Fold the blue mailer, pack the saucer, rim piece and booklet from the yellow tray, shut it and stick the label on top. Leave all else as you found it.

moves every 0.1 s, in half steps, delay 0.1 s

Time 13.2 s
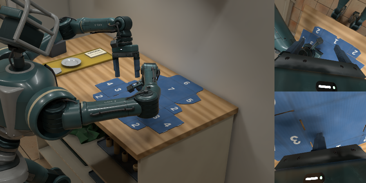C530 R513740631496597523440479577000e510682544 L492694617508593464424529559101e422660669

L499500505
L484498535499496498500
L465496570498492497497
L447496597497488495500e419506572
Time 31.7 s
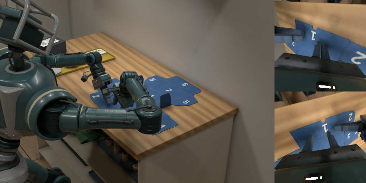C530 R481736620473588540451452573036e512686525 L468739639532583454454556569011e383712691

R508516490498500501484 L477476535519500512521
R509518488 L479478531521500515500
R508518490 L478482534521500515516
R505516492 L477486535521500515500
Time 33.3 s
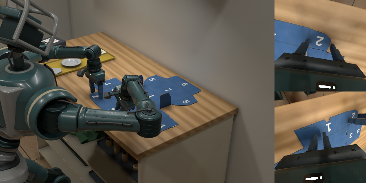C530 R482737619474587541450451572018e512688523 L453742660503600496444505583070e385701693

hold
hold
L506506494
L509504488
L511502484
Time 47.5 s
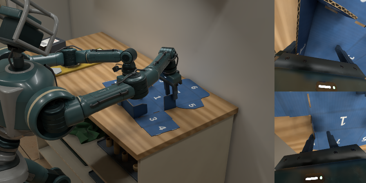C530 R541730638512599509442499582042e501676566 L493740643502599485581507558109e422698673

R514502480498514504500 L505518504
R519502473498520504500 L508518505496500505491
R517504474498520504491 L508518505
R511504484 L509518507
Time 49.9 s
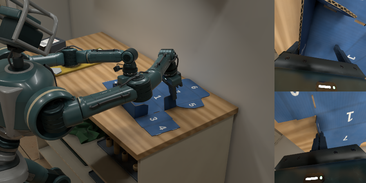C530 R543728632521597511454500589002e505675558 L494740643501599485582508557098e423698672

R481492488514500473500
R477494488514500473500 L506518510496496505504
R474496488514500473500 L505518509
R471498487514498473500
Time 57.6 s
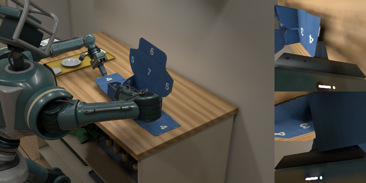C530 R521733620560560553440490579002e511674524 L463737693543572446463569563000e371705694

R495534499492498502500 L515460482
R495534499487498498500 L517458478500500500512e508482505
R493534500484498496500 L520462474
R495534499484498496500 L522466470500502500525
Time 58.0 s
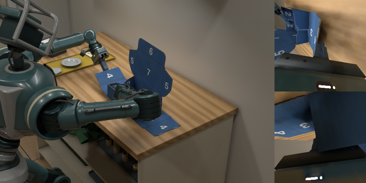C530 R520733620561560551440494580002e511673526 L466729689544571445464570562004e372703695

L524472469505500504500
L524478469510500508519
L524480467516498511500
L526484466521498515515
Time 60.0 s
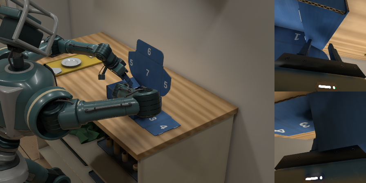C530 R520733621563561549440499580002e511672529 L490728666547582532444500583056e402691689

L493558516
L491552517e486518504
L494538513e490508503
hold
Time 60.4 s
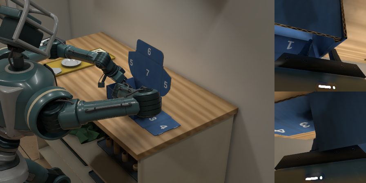C530 R520733621563561549440499580002e511672529 L489738668547582532444500583053e399695690

hold
L499502503499498503486
hold
hold
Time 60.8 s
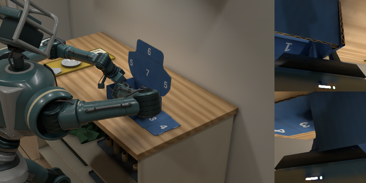C530 R520733621563561549440499580002e511672529 L489738668546583532444500583045e399695690

L502500503
L504500502500500500461
hold
hold
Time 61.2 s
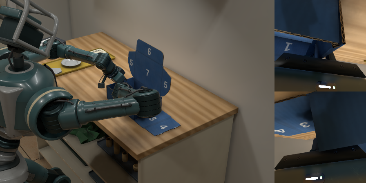C530 R520733621563561549440499580002e511672529 L489738668546583532444500583026e399695690

hold
hold
hold
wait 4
L499500503504500502508
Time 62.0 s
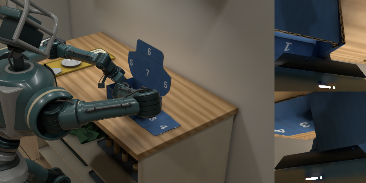C530 R520733621563561549440499580002e511672529 L489738669546583532444500583009e399695690

L499500505508500505510
L497502507510500505506
L499504505511500507504
L496504509513500511500
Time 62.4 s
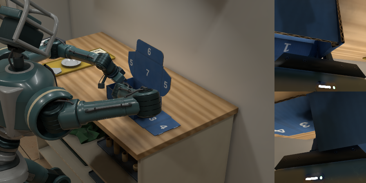C530 R520733621563561548440499580002e511672529 L488738669543582537444493582017e401694689

L495508510514500512500
L497516507510500508500
L497528507
L498538508
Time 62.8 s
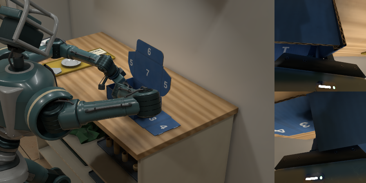C530 R520733621563561548440499580002e511672529 L488738670540581542445485582023e403693688

L497546507
L498546508
L498544508
hold
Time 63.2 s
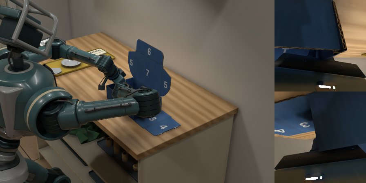C530 R520733621563561548440499580002e511672529 L488739670539582541445486582022e403694688

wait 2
L501544509
L501548509
L501552509
L501556509
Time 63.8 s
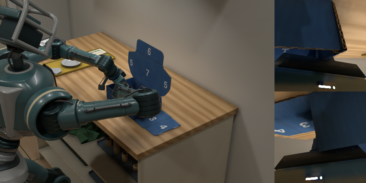C530 R520733621563561548440499580002e511673529 L487740670539583540445486582022e403694688

hold
hold
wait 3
L504538511510500494500
L507522512513500487500
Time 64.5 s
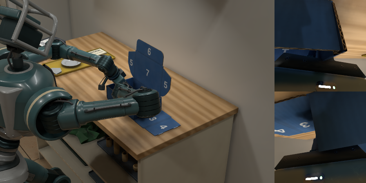C530 R520733621563561549440499580002e511673529 L487740670539583540445486583022e403694688

L510508513517500482500e493500504
L512498512517500482500e495498503
L509506511514500485500
L509516511512500486500
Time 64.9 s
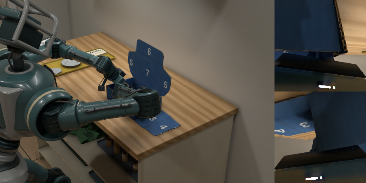C530 R520733621563561549440499580002e511673529 L489737670545578545445484582022e403693688

L507526512512500488500
L505534513511500491500
L507542515511500491500
L507548515511500491500
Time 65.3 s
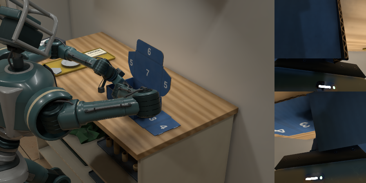C530 R520733621563561549440499580002e511673529 L490736671551571548445484582022e402694689

hold
hold
hold
hold
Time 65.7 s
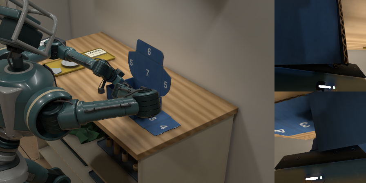C530 R520733621563561549440499580002e511673529 L490736671553569549445484582022e401694689

hold
L503544512503500501500
L502538508498500504497
L500530504496498505497
L499522503494500506500
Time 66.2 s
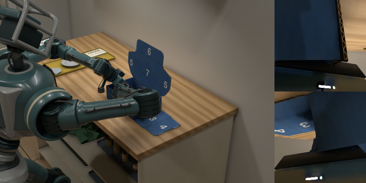C530 R520733621563561549440499580002e511673529 L490736670550573547446484583020e402694689

L500514500492500507500
L499508498492500507491
L500504500
hold
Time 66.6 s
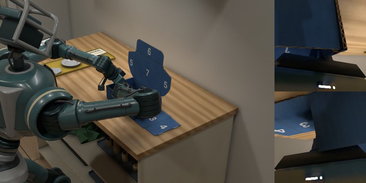C530 R520733621563561549440499580002e511673528 L489737670546579541447487584015e402694689

L501504502503500501495
L502504503503500501495
L502504503
L502504503504498502490
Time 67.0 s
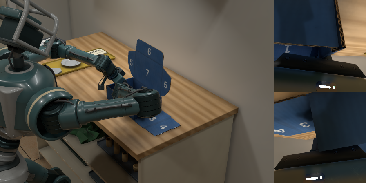C530 R520733621563561549439499580002e511672528 L489737669546579540447489584014e401694689

hold
hold
hold
hold
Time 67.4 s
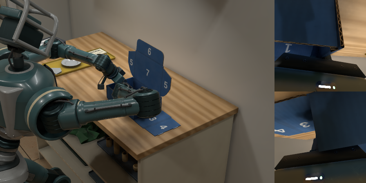C530 R520733621562561549439498580002e511673528 L489737669547579538447490584012e401694689

hold
hold
hold
L501514506510498505505
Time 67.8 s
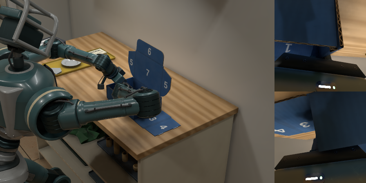C530 R520733621562561549439498580002e511673528 L489737669547579538447491584011e401694689

L501520506
L502524508
L504530507509498507505
L505536509509498507500e514506492
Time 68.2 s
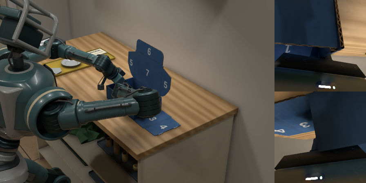C530 R520733621563561548440499580002e511672529 L489737669547579540448489584013e401694689

L505542509509498507505e514506492
L505548509509496507500
L506552510509496507500
L506552510507496508505
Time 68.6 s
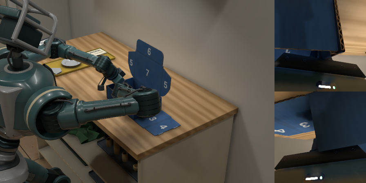C530 R520733621563561548440499580002e511672529 L489738670547578541448487585014e402693689

hold
hold
L506550510
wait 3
R495530499495498503510
R494526501495498503515
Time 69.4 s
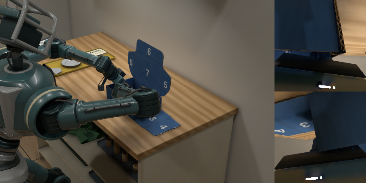C530 R520733621563561548440499580002e511672529 L489738670546579541448487585014e402694689

R492520502
R494512501495500503509
R492494502
R491474501
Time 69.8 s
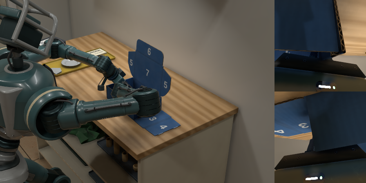C530 R519733622562562548439499580024e511672530 L489738670546579541449487585014e402694689

R491452496e493464492
R498438492e491456482
R516442472
R537456450 L505548509509496504500
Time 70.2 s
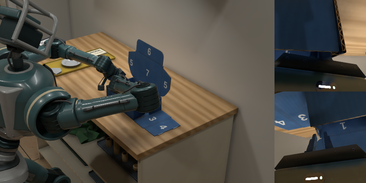C530 R516721620562563548439499579024e509665525 L489738670546579540449487585014e402693689

R551476434499498510500
R555492432502494522494
R551506434502488538500
R544514441502486550491
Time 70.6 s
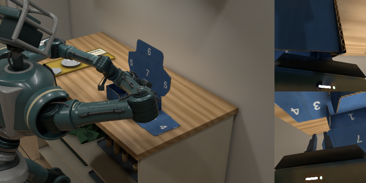C530 R524716607556567549438495578022e507666508 L489738670546579540449487585015e402693689

R540518446504484554500
R538524447505484555496
R536532448504482558500
R533536450504482558500
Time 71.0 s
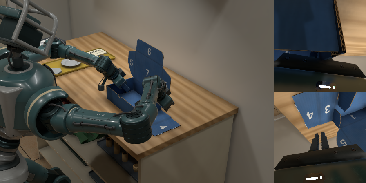C530 R533718594523579556437469571008e502671491 L489738670546579540449486585015e402693689

R529544455504482558500
R524552462505482555492
R514562477507484550500
R507566491504488542500e523528547
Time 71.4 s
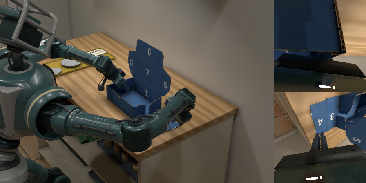C530 R539727583479577561448439560000e504679494 L489738670546579540449486585015e402693689

R500560504501492525500e518522538
R497548514e508512521
R497530511
hold
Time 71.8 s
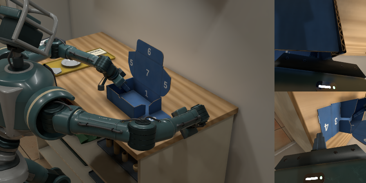C530 R538737583465571560456430556000e506682499 L489738670546579540449486585015e402693689

hold
L505546509508498502505
hold
hold
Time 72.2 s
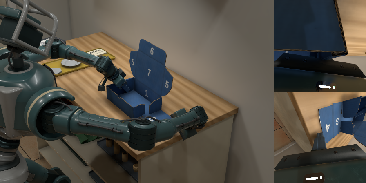C530 R538739583465572560455431556000e506683499 L489739670545579541448486584015e402694688

R505506504
R505508504
hold
hold
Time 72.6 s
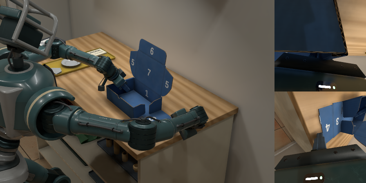C530 R538739584465572560455431557000e507683499 L489739670545579541448486584016e402694688

R504506502
hold
L505542509503496501490
L503536505495494499500
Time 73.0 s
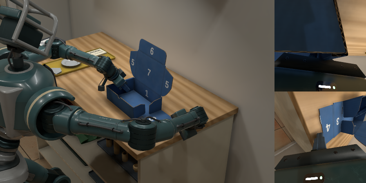C530 R538739584465572560455431557000e507683499 L489739670545579541448486584015e402694688

L501530502486494497500
L499524498485496498493
L498520497487496498494
L499518498496498500495
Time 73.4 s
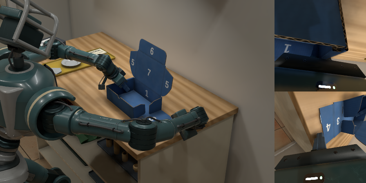C530 R539739584465572560455431557000e507683499 L489739669546582533444497583009e400695689

L499518498500500500495
L499518498497500499495
L499518498495500496500
L499518498492500495500
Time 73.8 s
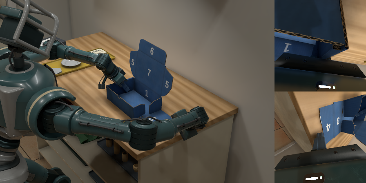C530 R539739584465572560455431557000e507683499 L489739669547583531444501583009e399695690

L499518498492500495500
L499518498492500495500
R501502502
L499518498496500498500
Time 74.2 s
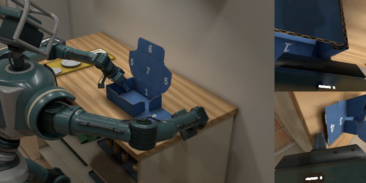C530 R539739584465572560455431557000e507683499 L489739669549583527444506582009e397696691

hold
hold
R491502512
R481502523500502500500
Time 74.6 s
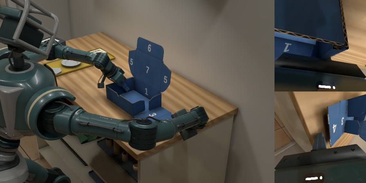C530 R539739584465572560456431557000e507683499 L489739669550583526444508582009e396697691

R479494527
R483486522
R487476517503500501500
R490468515504500502500
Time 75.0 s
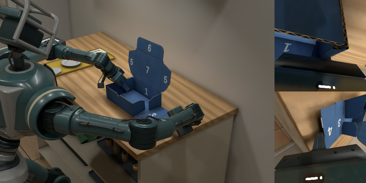C530 R535738589466572560456431557000e507682499 L489739669550583526444508582009e396697691

R488460519 L501518497504500502500
R487458524501500502512 L501518497508500505500
R484462528 L501518497511500507500
R483466529497500499525e503478512 L499518498510500505500
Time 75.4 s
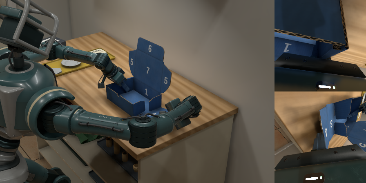C530 R532730592465570562457429556000e507680499 L489739669549583528444505582009e397696690

R480472533493500497500e504474519 L499518498507500503500
R478474534489500493519
R478480534484500489500
R478482537478502483515
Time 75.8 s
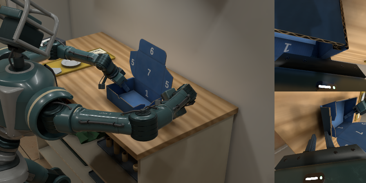C530 R528723598467574559455433559033e507675503 L489739669546583532444500583009e399696690

R479486536473502481500
R480486533472502480513
R484488531476504475500e497446549
R487488533481504469503
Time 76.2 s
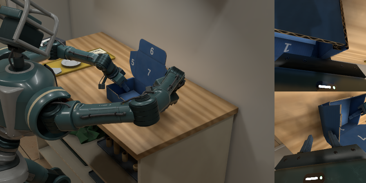C530 R524720605477587545449450570057e508667512 L489739669546583532444500583009e399696690

R493490535487504466500
R496492535493504465500
R496496535496506463500
R495502538499506463500
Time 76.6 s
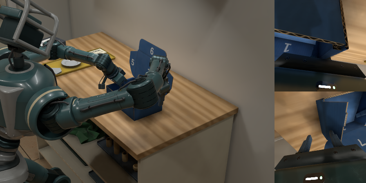C530 R521717613504594535441474576059e506654522 L489739669546583532443500582009e399696690

R493510539500508465500
R495518538502508464500
R497528534502510464500 L500518496500504500500
R499538529501510467500e495498554
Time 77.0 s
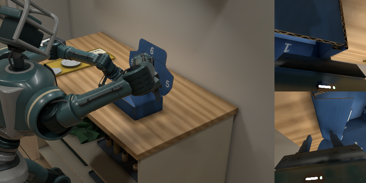C530 R520718620527590534440488579059e504649529 L489739669546583533442499582009e399696689

R502546520500508477500e502516543
R507550508500506484496e510530529 Le498500501
R510554497
R512558488498502497496e517540501
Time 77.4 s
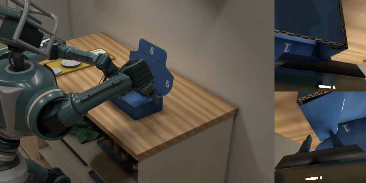C530 R520726624545583532443499582056e504651538 L489739669546583533443500582009e399695690

R512556486
R511552487
R508534490
R505518492
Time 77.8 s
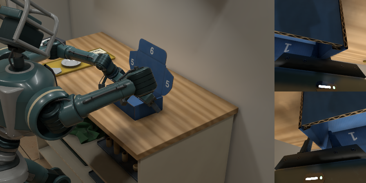C530 R521736622547582532444500583053e506658538 L489739669546583532443500582009e399695690

R505512492497502502486 L501518497
R505510492
hold
hold
